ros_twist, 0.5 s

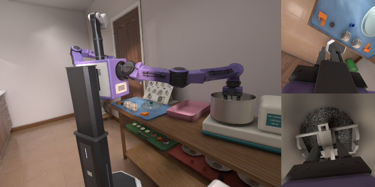R 312 -771 167, 0 0 -100, -12 -99 0, 51. L 450 275 295, 1 0 -100, -1 -100 0, 20. Base. Camera -638 -767 463, 81 54 -22, 54 -84 -7

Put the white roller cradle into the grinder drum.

right_twist: {linear: {x: 0.000, y: 0.000, z: -0.001}, angular: {x: 0.00, y: 0.00, z: -0.02}}
right_gripper: {position: 0.066}
left_twist: {linear: {x: 0.000, y: 0.000, z: 0.000}, angular: {x: 0.00, y: 0.00, z: 0.00}}
left_gripper: {position: 0.020}
cmd_vel: {linear: {x: 0.000, y: 0.000}, angular: {z: 0.000}}
